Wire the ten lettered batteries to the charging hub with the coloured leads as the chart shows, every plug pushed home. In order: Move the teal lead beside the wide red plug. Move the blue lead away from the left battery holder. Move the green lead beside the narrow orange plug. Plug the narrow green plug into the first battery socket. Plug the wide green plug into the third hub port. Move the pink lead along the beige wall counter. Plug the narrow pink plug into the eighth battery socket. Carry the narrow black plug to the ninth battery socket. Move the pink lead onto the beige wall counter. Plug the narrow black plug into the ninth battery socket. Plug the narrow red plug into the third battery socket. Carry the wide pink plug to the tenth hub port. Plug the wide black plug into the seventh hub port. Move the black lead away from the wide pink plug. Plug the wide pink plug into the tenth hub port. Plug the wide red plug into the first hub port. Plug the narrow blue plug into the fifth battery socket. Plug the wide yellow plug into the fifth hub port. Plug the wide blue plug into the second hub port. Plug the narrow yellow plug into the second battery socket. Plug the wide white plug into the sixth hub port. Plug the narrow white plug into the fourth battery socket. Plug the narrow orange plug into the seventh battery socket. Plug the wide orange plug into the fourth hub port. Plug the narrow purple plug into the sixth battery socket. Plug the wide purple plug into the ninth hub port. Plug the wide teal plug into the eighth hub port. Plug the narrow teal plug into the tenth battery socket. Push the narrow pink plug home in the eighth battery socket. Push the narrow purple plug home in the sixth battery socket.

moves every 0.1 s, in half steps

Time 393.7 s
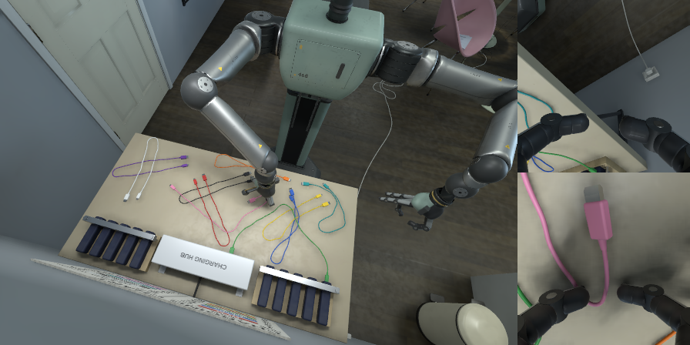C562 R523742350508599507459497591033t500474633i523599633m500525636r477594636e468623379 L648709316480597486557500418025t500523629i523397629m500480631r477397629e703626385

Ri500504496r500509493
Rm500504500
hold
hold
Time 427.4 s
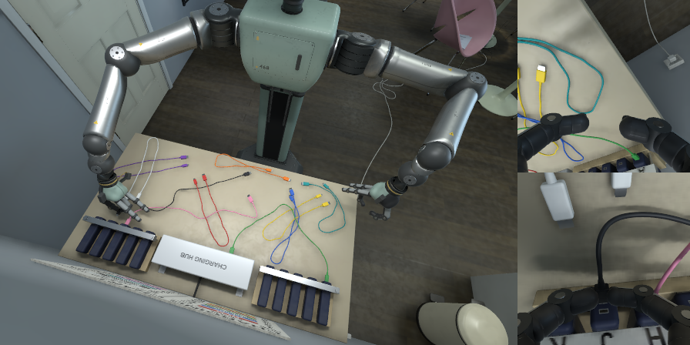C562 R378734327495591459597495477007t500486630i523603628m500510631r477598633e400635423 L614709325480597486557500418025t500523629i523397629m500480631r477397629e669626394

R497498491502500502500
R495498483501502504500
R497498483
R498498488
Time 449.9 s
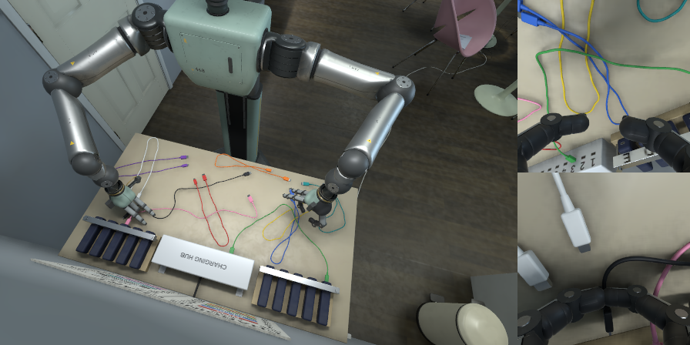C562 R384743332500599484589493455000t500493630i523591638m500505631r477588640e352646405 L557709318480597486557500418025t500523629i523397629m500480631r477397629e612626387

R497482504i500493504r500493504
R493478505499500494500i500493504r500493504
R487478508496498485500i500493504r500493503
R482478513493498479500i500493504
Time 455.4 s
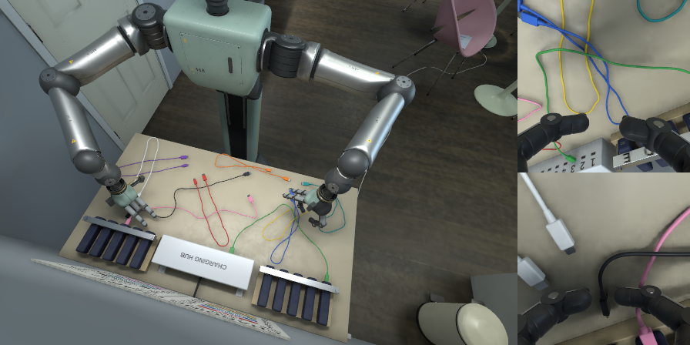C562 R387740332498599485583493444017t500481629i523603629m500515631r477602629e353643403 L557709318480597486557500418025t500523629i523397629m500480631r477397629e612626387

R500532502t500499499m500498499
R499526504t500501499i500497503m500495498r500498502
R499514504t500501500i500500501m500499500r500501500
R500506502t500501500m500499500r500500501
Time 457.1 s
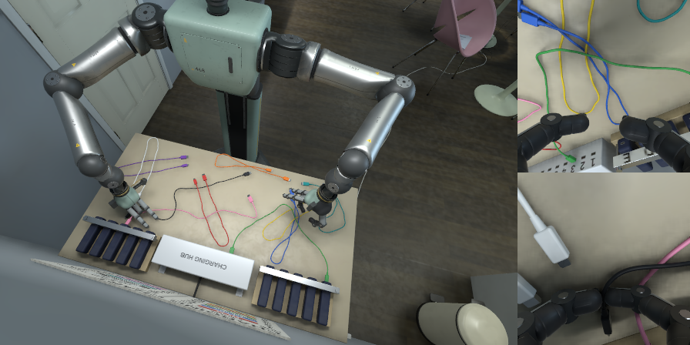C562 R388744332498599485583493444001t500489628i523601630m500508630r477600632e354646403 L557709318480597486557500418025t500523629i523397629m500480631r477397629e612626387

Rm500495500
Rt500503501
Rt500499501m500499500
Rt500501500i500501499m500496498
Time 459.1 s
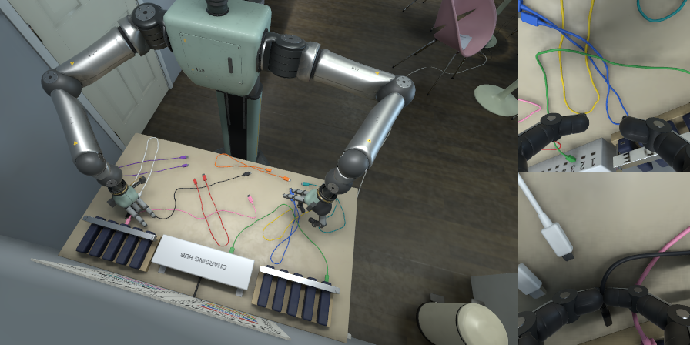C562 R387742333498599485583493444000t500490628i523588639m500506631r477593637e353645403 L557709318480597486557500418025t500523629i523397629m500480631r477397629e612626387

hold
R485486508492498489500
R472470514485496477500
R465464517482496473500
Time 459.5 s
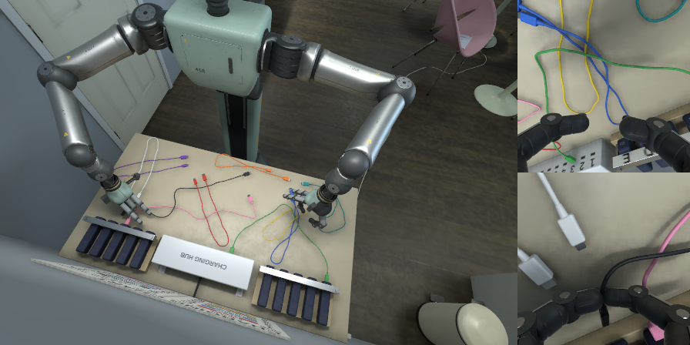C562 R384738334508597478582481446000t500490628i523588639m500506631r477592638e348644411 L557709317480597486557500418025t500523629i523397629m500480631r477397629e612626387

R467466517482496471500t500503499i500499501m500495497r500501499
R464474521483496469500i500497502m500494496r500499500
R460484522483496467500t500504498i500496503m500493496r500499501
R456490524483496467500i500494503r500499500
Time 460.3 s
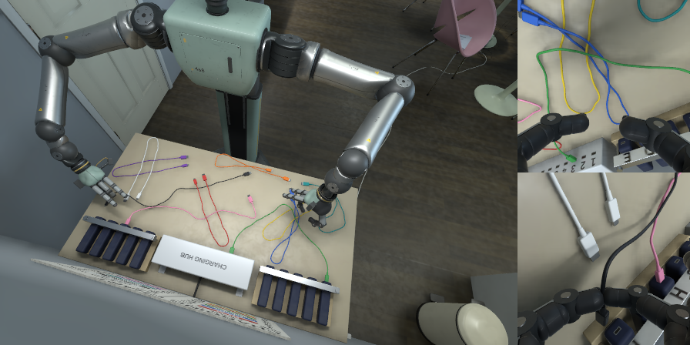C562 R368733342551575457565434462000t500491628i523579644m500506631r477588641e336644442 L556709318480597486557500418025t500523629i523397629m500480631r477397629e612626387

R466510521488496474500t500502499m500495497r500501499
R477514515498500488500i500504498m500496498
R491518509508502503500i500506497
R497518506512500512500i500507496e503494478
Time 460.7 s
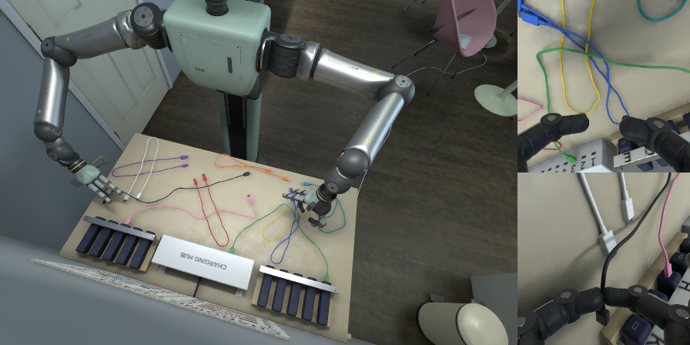C562 R363736345555572457561430462000t500491629i523582643m500506631r477588640e336646443 L556709318480597486557500418025t500523629i523397629m500480631r477397629e612626387

R497516506512500512500i500506497e502492474
R497510504509502507500r500501499
hold
Ri500501499
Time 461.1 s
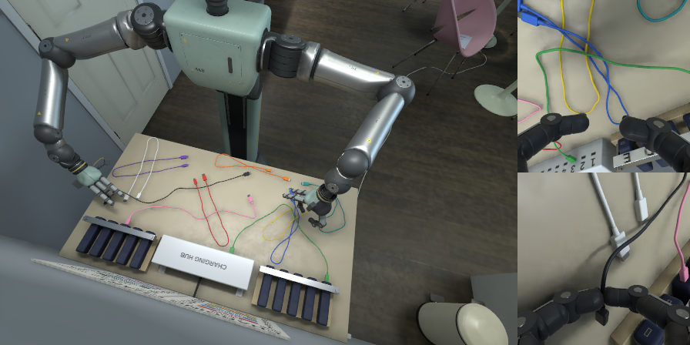C562 R363738345552576461564435458000t500491629i523587640m500506631r477589640e336645441 L556709318480597486557500418025t500523629i523397629m500480631r477397629e612626387

Rr500499500
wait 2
R502498500i500501500
Rr500501500
R502498502
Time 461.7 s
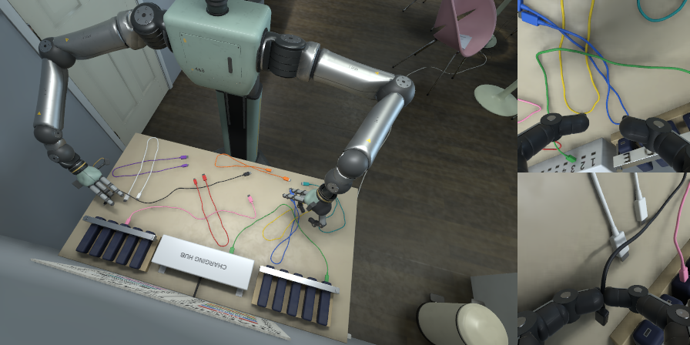C562 R363738345551576461564435458000t500491629i523589640m500506631r477588640e336645440 L556709318480597486557500418025t500523629i523397629m500480631r477397629e612626387

R502498502
hold
hold
R503502505508500511500
R507504507517500521500
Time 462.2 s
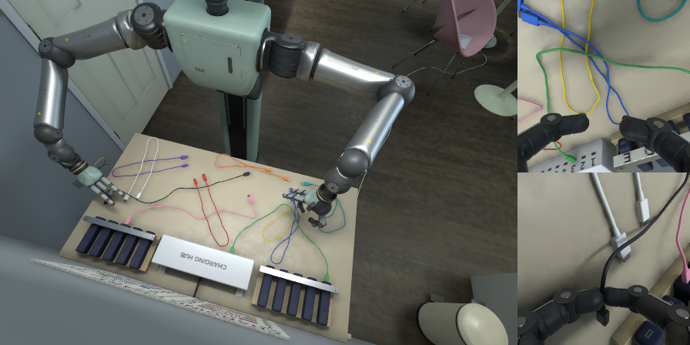C562 R363739346549579463566439456000t500491629i523588640m500506631r477589640e336644440 L556709318480597486557500418025t500523629i523397629m500480631r477397629e612626387

R509504507520500525500m500495497r500499500
R509506509522500526500
R507506509520500525500i500499501
R507504507520500525500t500503498i500497501m500494496r500498501
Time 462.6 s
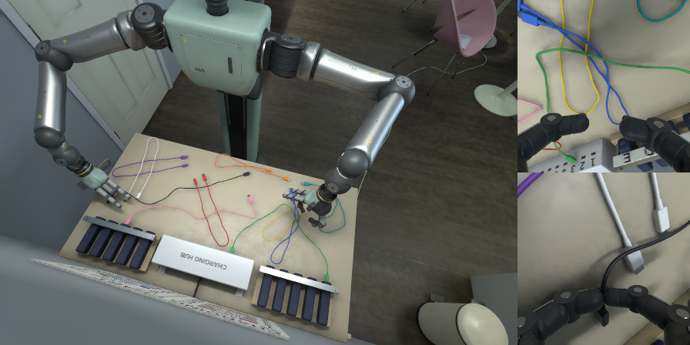C562 R365741347533591476575459448000t500491629i523588640m500506631r477587640e337642433 L556709318480597486557500418025t500523629i523397629m500480631r477397629e612626387

R505504509519500521500t500502499i500498501m500496497
R503504509518500515500i500499500m500495497
R503504509518500513500i500499500m500496498
R505504509518500513500i500501500r500501500
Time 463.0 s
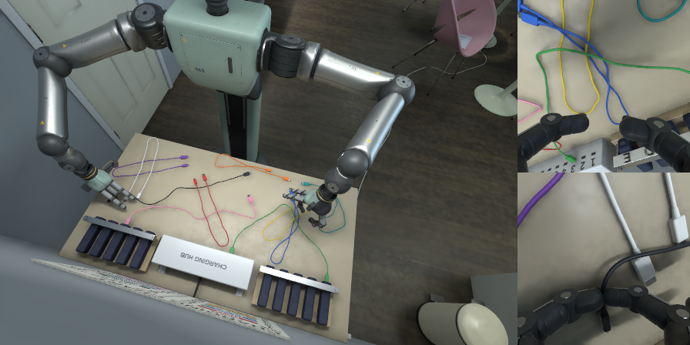C562 R365742349521597490580477444000t500491629i523586641m500506631r477586641e340642424 L556709318480597486557500418025t500523629i523397629m500480631r477397629e612626387

R503506509517500511500i500501499
R502506510517498511500i500502499r500502499
R496502510511502508500
R490500511504504503500
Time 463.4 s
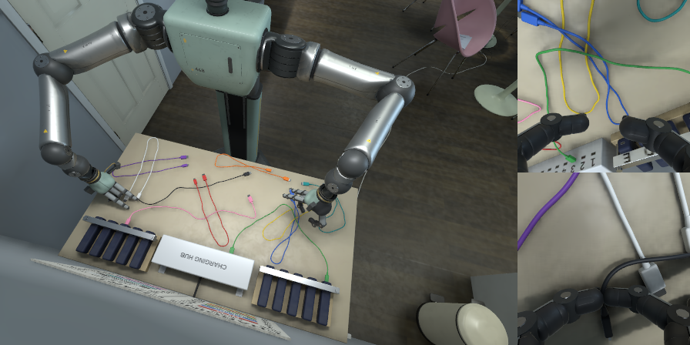C562 R366743351514599501581489442000t500491629i523588640m500506631r477587640e343642417 L557709317480597486557500418025t500523629i523397629m500480631r477397629e612626387

R486502512500506500500
R486502512500506500500
R488500512500506502500
R488500510500506502500
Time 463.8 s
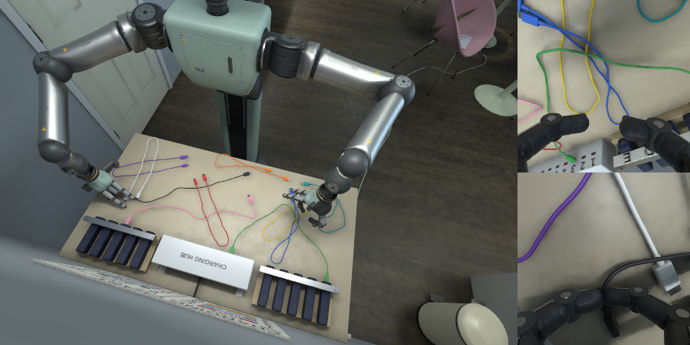C562 R363743353514599500578489438000t500491629i523590639m500506631r477588640e342642420 L556709318480597486557500418025t500523629i523397629m500480631r477397629e612626387

R493500507
hold
hold
hold
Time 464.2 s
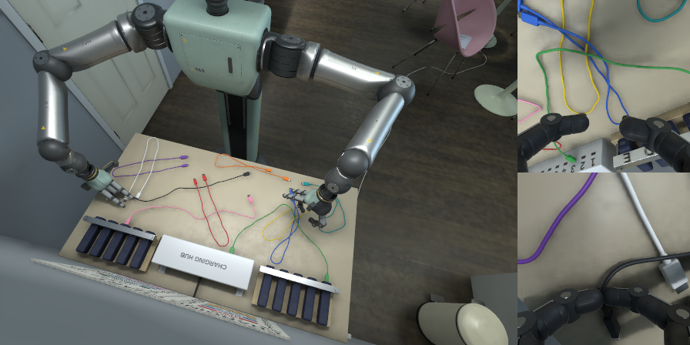C562 R362743354513599500577490437000t500491629i523589639m500506631r477588640e342642420 L556709318480597486557500418025t500523629i523397629m500480631r477397629e612626387

hold
hold
R497500504505506495500
R493500507510510489500
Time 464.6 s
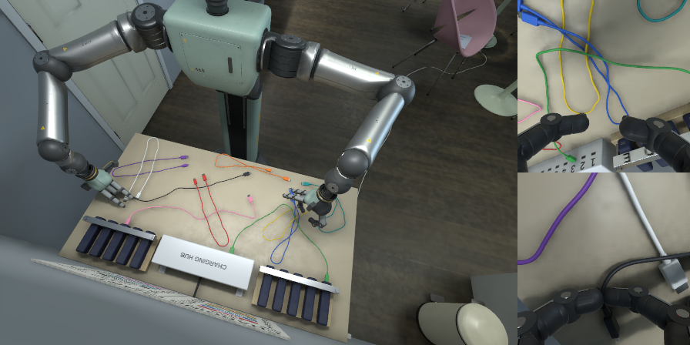C562 R362743354515599501576489436000t500491629i523589639m500506631r477588640e342642420 L556709318480597486557500418025t500523629i523397629m500480631r477397629e612626387

R491500507512512490500
R491500507511512492500
R488500510509512493500
R486500514507514495500m500495497
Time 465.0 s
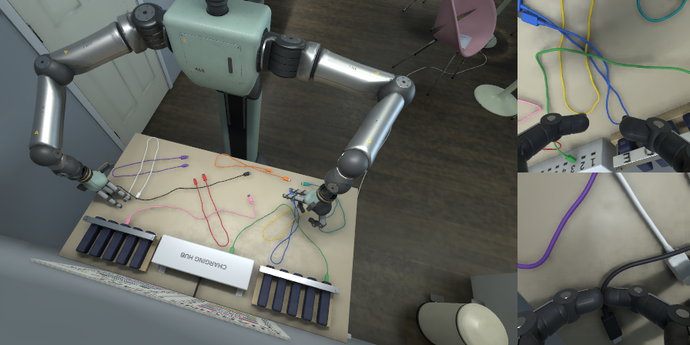C562 R360744355522597507569490429000t500491629i523588640m500506631r477589639e343643417 L556709318480597486557500418025t500523629i523397629m500480631r477397629e612626387

R485500516506516499500i500498501m500494497r500497502
R488502514504516499500t500503498i500496502m500493496r500495503
R493502509t500504498i500494504r500493504
R495502505502504500500i500493504m500492495
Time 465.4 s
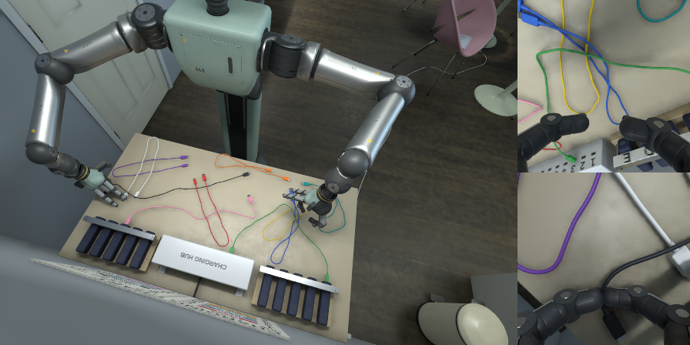C562 R358743357525597507562490422000t500491629i523587640m500506631r477590639e343643419 L557709318480597486557500418025t500523629i523397629m500480631r477397629e612626387

Rt500505497i500493504
Ri500495503m500491495r500493504
Ri500494503
Rr500493504
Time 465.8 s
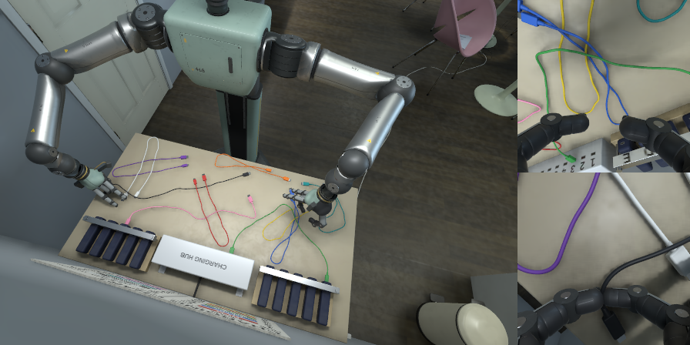C562 R358743357525596507561490422000t500491629i523586642m500506631r477589640e343643419 L557709318480597486557500418025t500523629i523397629m500480631r477397629e612626387

Ri500496502m500492495r500495503
Rt500500499i500501499m500497497r500499501
Rt500493500i500505497m500507499r500505497
Rt500488500i500514490m500514500r500509493
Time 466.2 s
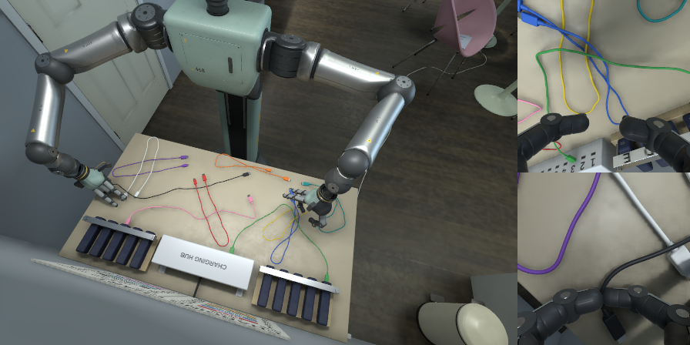C562 R358744358525596508561490422000t500490628i523587640m500507631r477590639e343643419 L557709318480597486557500418025t500523629i523397629m500480631r477397629e612626387

Rt500487501i500513490m500515500r500510492
Ri500513490r500511491
Ri500507495m500505500r500507494
Rt500496501m500501500r500504497
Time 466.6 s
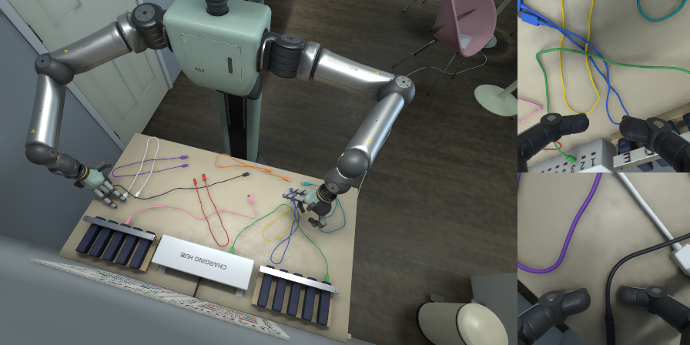C562 R358744358524597508561491421024t500479628i523602629m500521631r477602630e343643419 L556709318480597486557500418025t500523629i523397629m500480631r477397629e612626387

Rt500496501
Rt500497501
Rr500499501
hold
R500496502500498502500
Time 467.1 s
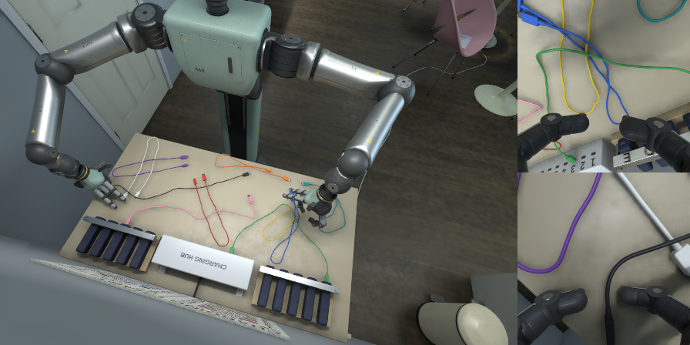C562 R358744358524597508561491421026t500477628i523602630m500521631r477603629e343643419 L556709318480597486557500418025t500523629i523397629m500480631r477397629e612626387

R500482502495492507500t500499502
R502464502490484515500t500501501
R502454502482474524500t500502500
R502454500475466531500e481470533
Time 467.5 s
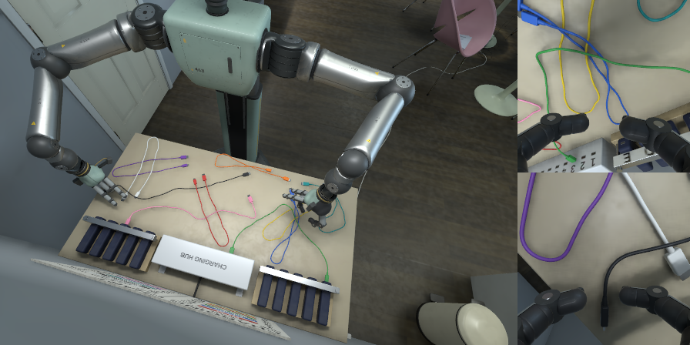C562 R357738357513599503571493430027t500477630i523602630m500521631r477603629e340639423 L556709318480597486557500418025t500523629i523397629m500480631r477397629e612626387

R498458498471464532500e479468543
R495464493469464530500e481478548
R488476484467466527500
R483492477470470522500
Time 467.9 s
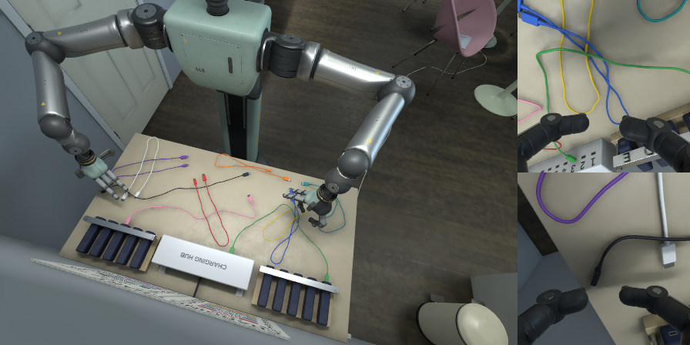C562 R356730355491598480588498453026t500478629i523602630m500521631r477603629e336635433 L557709318480597486557500418025t500523629i523397629m500480631r477397629e612626387

R486514484480478513500
R495524493487488508500
R500520500493494505500
hold
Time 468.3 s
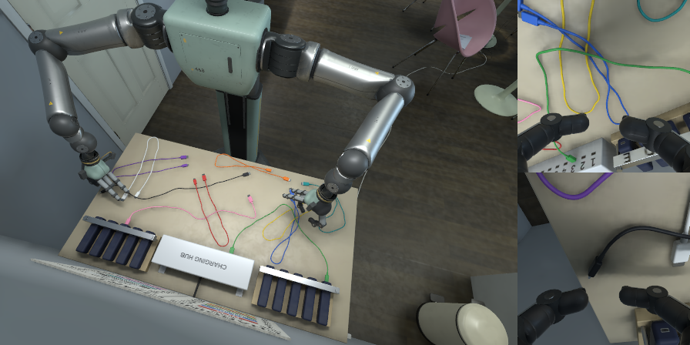C562 R354734352487594469593501463026t500478629i523602630m500521631r477603629e335636437 L556709318480597486557500418025t500523629i523397629m500480631r477397629e612626387

R500500502498500500500
R499498504
hold
hold
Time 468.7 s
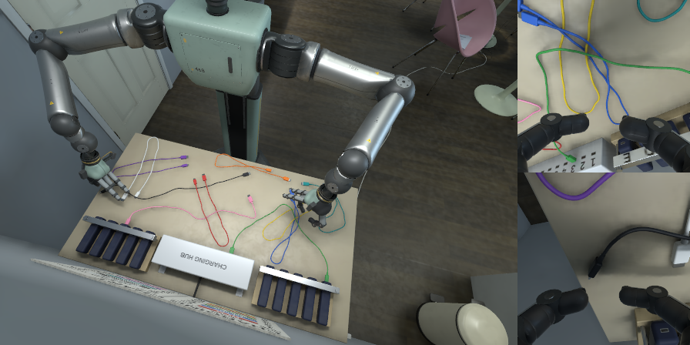C562 R354734352487594468593501463026t500478629i523602630m500521631r477603629e335637438 L556709318480597486557500418025t500523629i523397629m500480631r477397629e612626387

R500504502498508498500
R499508504494518497500
R499508504494524499500
R497506504494526499500
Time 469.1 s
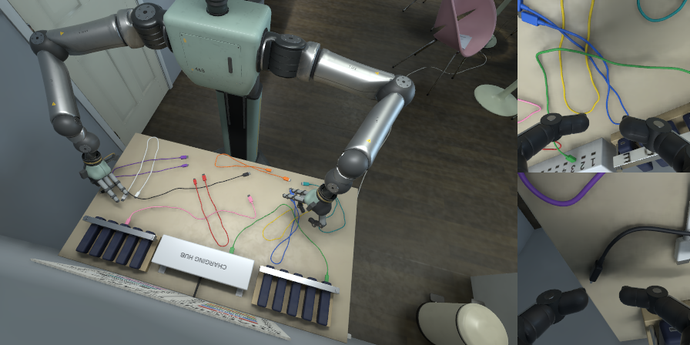C562 R353735352484593467588498453026t500478629i523602630m500521631r477603629e335638438 L556709318480597486557500418025t500523629i523397629m500480631r477397629e612626387

R499506504492526499500
R499508504492528499500
R499508504492528501500
R499510504492526501500
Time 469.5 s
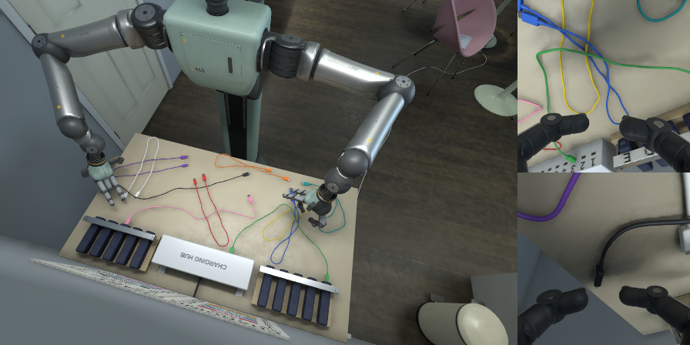C562 R353737353478591466576495436026t500478629i523602630m500521631r477603629e336639437 L556709318480597486557500418025t500523629i523397629m500480631r477397629e612626387

R499514504494518499500
R499520504498508500500
R500518502
R500512500
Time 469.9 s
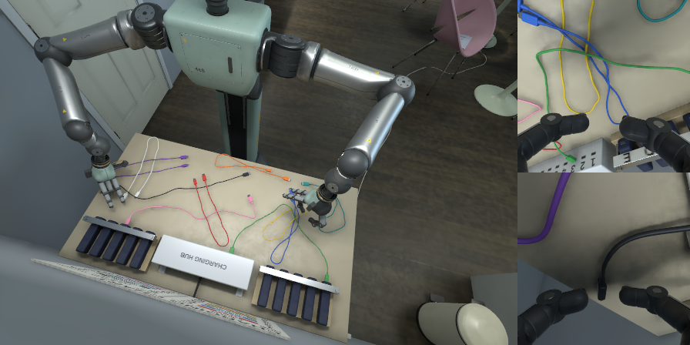C562 R353741353475591466571493429026t500478629i523602630m500521631r477603629e336642436 L556709318480597486557500418025t500523629i523397629m500480631r477397629e612626387

hold
hold
hold
hold
R498500500t500501500m500498500
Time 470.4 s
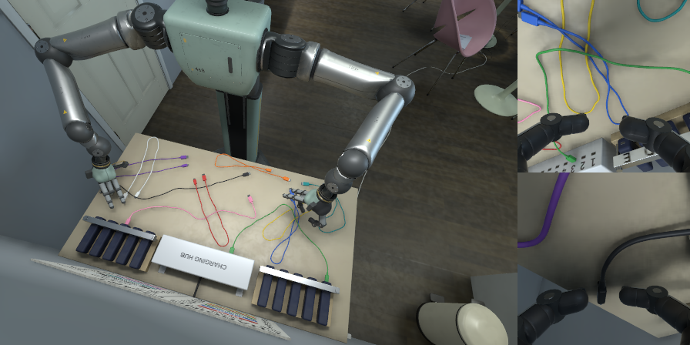C562 R353742353475591466571493430026t500478629i523602630m500521631r477603629e336642436 L556709318480597486557500418025t500523629i523397629m500480631r477397629e612626387

R496502497t500505500m500495500
R496502499
Rm500495500
Rt500504499m500495500
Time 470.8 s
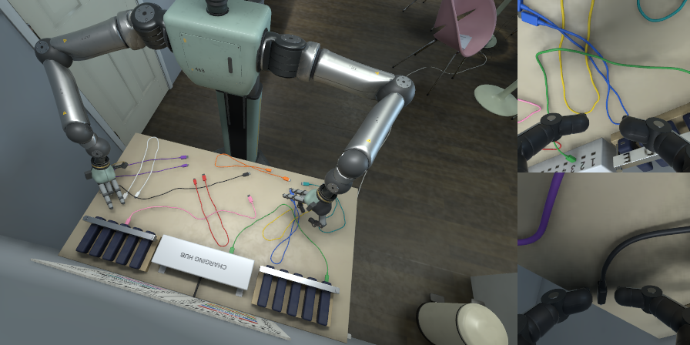C562 R352742352475591466571493430017t500481629i523602630m500516631r477603629e336642436 L556709318480597486557500418025t500523629i523397629m500480631r477397629e612626387

Rm500495500
Rt500503500m500495500
Rt500503500m500495500
Rt500504500m500495500
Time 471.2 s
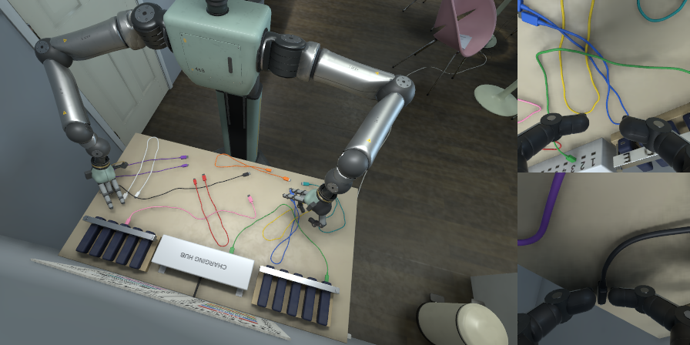C562 R352742352475591466571493430009t500484629i523602630m500511631r477603629e336642436 L556709318480597486557500418025t500523629i523397629m500480631r477397629e612626387

Rt500504500m500495500
Rt500505500m500495500
Rt500503498m500495497
Rt500509493i500498502m500484488r500497503
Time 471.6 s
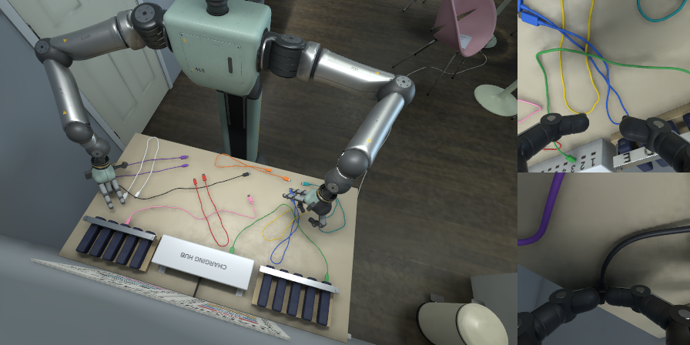C562 R352742352475591466571493430004t500487630i523602630m500508632r477603629e336642436 L556709318480597486557500418025t500523629i523397629m500480631r477397629e612626387

Rt500515488i500495504m500476479r500494505
R500498502t500516487i500492506m500474478r500494505
R500496502t500517487i500493506m500473478r500494505
R500494502t500517488i500494505r500494505
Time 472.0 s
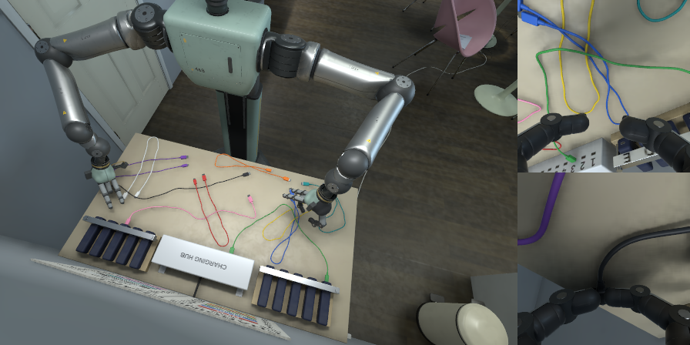C562 R352742352475591466571493430002t500488629i523595635m500508630r477597634e336642436 L556709318480597486557500418025t500523629i523397629m500480631r477397629e612626387

R500494502i500493504r500494505
R500494502i500494504r500494505
R500494502
hold
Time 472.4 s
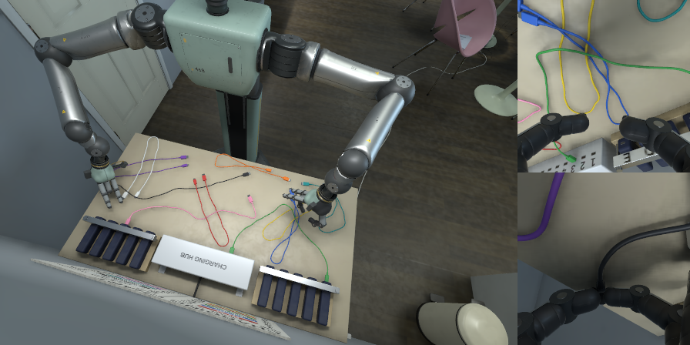C562 R352741352475591466571493430002t500488629i523587642m500507631r477590639e336642436 L556709318480597486557500418025t500523629i523397629m500480631r477397629e612626387

R500496502
hold
hold
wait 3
Ri500509494r500507495
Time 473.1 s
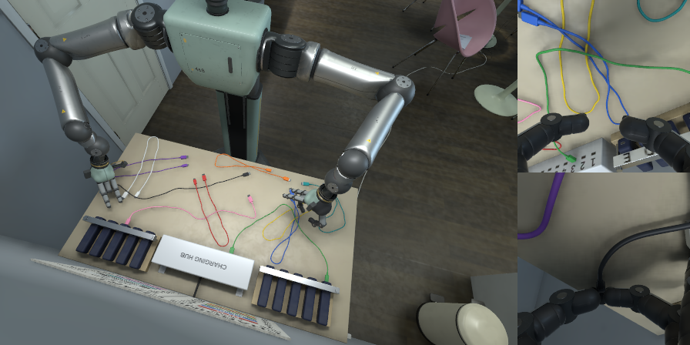C562 R352741352475591466571493430002t500488629i523585643m500507631r477588641e336642436 L556709318480597486557500418025t500523629i523397629m500480631r477397629e612626387

Ri500512491
Ri500513491
Ri500512491r500506495
Ri500508494r500506495
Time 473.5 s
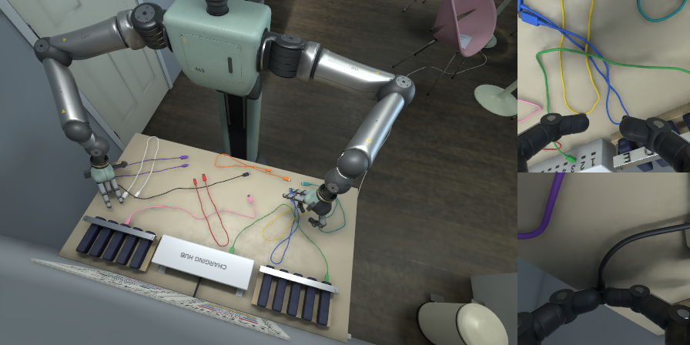C562 R352741352475591466571493430002t500488629i523595636m500507631r477593638e336642436 L556709318480597486557500418025t500523629i523397629m500480631r477397629e612626387

Rr500506495
Ri500501499r500506495
hold
hold
R500502502t500509494i500501499m500485490r500503498
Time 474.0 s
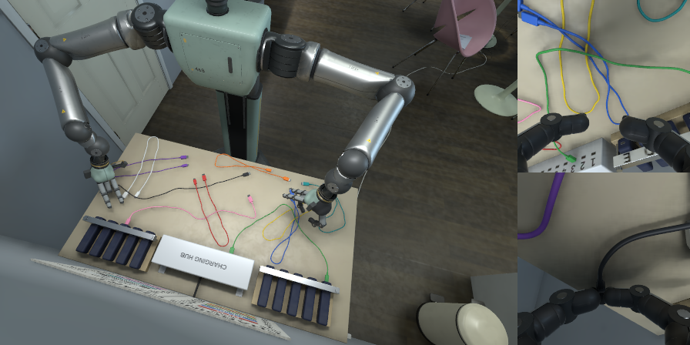C562 R352741352475591466571493430002t500488629i523597634m500507631r477595636e336642436 L556709318480597486557500418025t500523629i523397629m500480631r477397629e612626387

R500504502t500501500m500499500r500499500
R500504502t500499500m500501500r500499500
R500502502t500499500r500499501
R500500500t500499499r500498502
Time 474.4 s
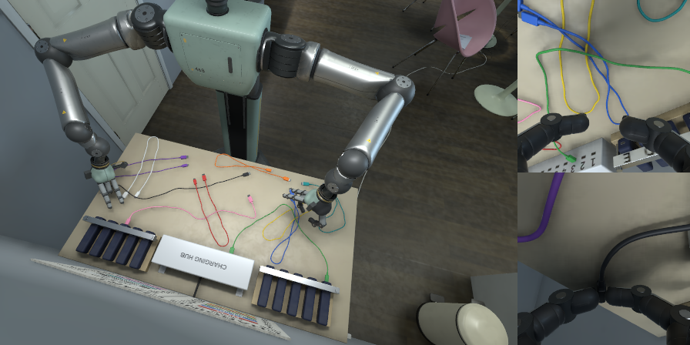C562 R352742352475591466571493430005t500487630i523597634m500509631r477594636e336642436 L556709318480597486557500418025t500523629i523397629m500480631r477397629e612626387

R501500496t500498499m500501499r500498502
R501498492t500494499m500505499r500501500
R501498492t500490500i500504496m500511499r500505496
R503498492m500511500r500506495
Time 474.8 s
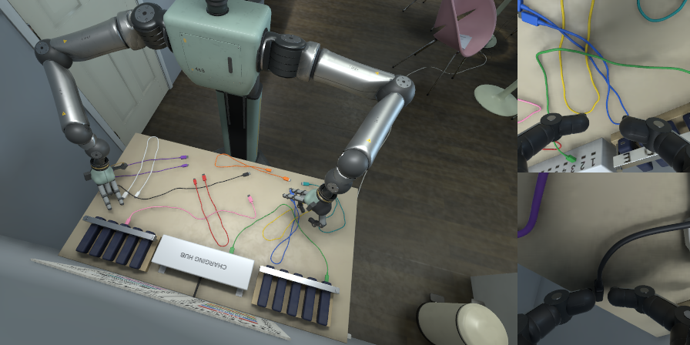C562 R353742351475591466571493430013t500482629i523597634m500513630r477594637e337642434 L556709318480597486557500418025t500523629i523397629m500480631r477397629e612626387

R505498493t500495500r500505496
R507496493t500499500r500504497e505496483
R507498493m500501500r500504497
R507498495r500504496
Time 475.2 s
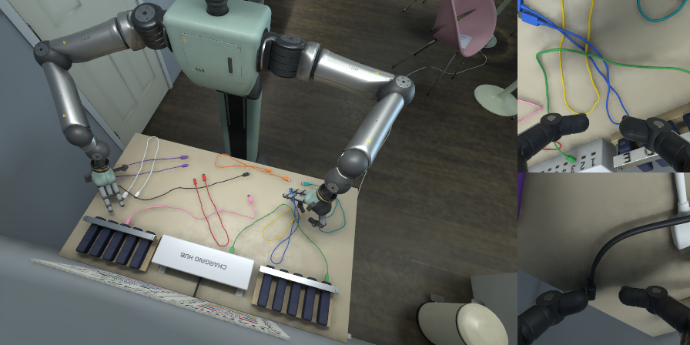C562 R354741348475591466571493430025t500478629i523596635m500521631r477599633e337642432 L556709318480597486557500418025t500523629i523397629m500480631r477397629e612626387

R506498501r500504496
R504498503
Rr500503498
hold
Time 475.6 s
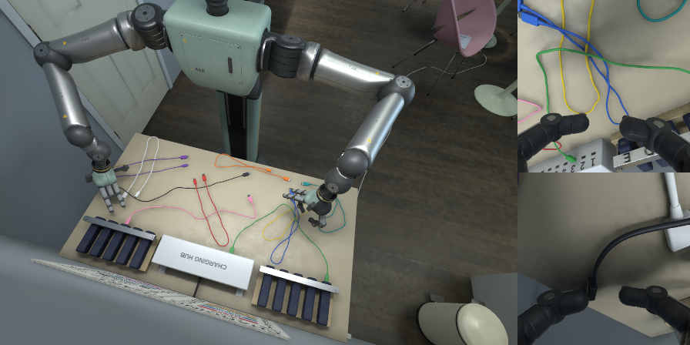C562 R355741348475591466571493430025t500478629i523596635m500521631r477599633e338642431 L556709318480597486557500418025t500523629i523397629m500480631r477397629e612626387

Rr500504496
R500500502500502500500t500502500i500506494m500498500
R497502506500506500500t500505500m500495500r500502498
R497504508500510500500
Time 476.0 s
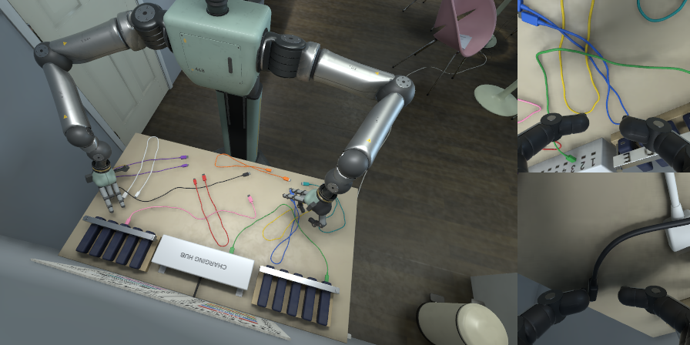C562 R354742349474591467569493428022t500479629i523597634m500519631r477602629e338642431 L556709318480597486557500418025t500523629i523397629m500480631r477397629e612626387

R495504509500514500500t500504500m500495500
R495504509500512502500t500503500m500495500
R497502506500508502500t500503500m500495500
Rt500503500m500495500
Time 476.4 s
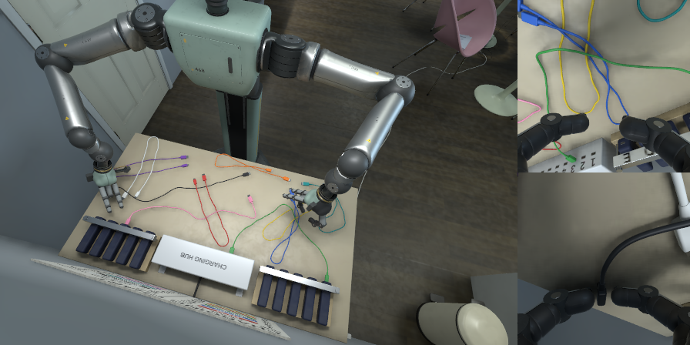C562 R354743350471590469563494423012t500483629i523598633m500513631r477603629e338643430 L556709318480597486557500418025t500523629i523397629m500480631r477397629e612626387

Rt500504500m500495500
Rt500504500m500495500
Rt500504500m500495500
Rt500502498i500504496m500495497r500499501
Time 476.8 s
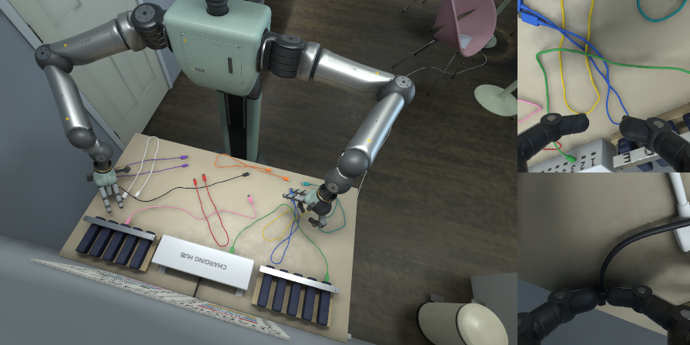C562 R354743350471590469563494422005t500486630i523598633m500509631r477603629e338643430 L556709318480597486557500418025t500523629i523397629m500480631r477397629e612626387

Rt500509493i500502498m500485489r500495504
Rt500515489i500499501m500477481r500494505
Rt500516488i500496503m500475480r500494505
Rt500517488i500494504m500474480r500494505
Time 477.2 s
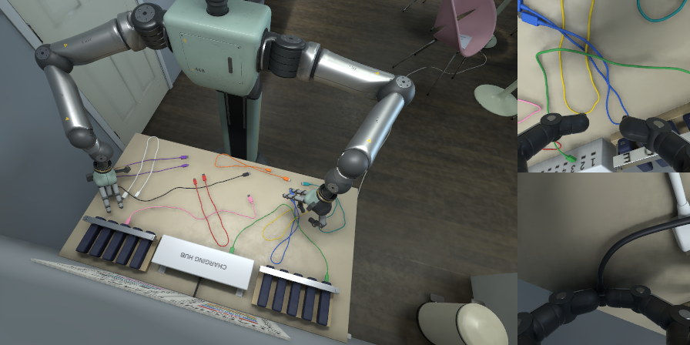C562 R354743350471590469563494423003t500488628i523597634m500508630r477598633e338643430 L557709318480597486557500418025t500523629i523397629m500480631r477397629e612626387

Ri500493505r500494505
Rr500493505
R497500504500500500500i500493505r500493504
Rr500493504
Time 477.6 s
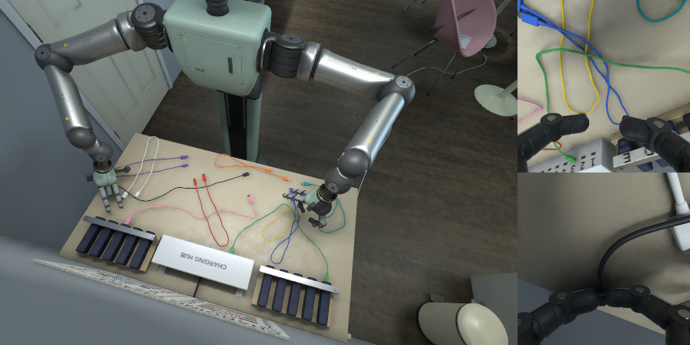C562 R354743350471590469563493423002t500488629i523595636m500508630r477590639e338643430 L557709318480597486557500418025t500523629i523397629m500480631r477397629e612626387

Rr500493504
R500502502i500493504r500493504
Rr500493504
hold
